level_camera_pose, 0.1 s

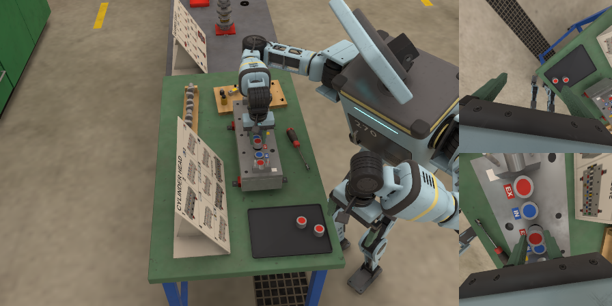R 66 1086 1100, 0 100 0, -100 0 -7, 34. L 273 890 584, 0 100 0, -63 0 78, 110. Base. Camera 1229, -3 72 69, 100 4 0
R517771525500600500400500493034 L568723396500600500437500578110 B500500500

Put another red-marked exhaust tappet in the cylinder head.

R517773525500600500400500493024
